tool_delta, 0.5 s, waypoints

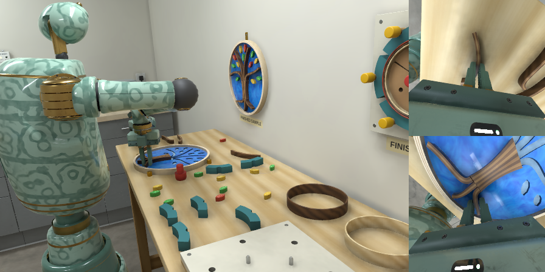R -248 391 1133, 0 100 -1, 100 0 -2, 14. L -307 397 1406, 0 100 1, 85 0 52, 8. Base. Camera 416, -2 26 97, 100 8 0

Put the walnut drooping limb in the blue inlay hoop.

R501520439500500492540 L486504449500499502492 B500500500
